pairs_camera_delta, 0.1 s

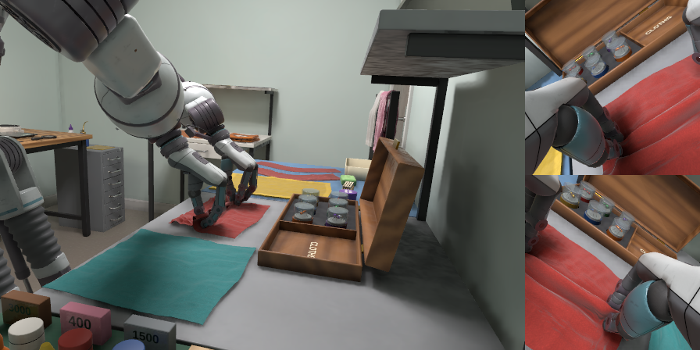R -135 101 867, -7 97 22, 98 11 -17, 0, tips 22 49 154, 31 66 155, 5 62 155. L -72 66 1046, -7 97 21, -96 -12 26, 0, tips 21 -48 154, 31 -64 155, 6 -61 155. Camera 1096, 6 -97 -22

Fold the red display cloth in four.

R: position x=+0 y=-7 z=+0 thumb thumb_x=+1 thumb_y=+18 thumb_z=-6 index index_x=-1 index_y=-12 index_z=-5 middle middle_x=+1 middle_y=-6 middle_z=-3 | L: position x=+0 y=-7 z=-3 thumb thumb_x=+1 thumb_y=-18 thumb_z=-6 index index_x=-1 index_y=+12 index_z=-4 middle middle_x=+0 middle_y=+4 middle_z=-2
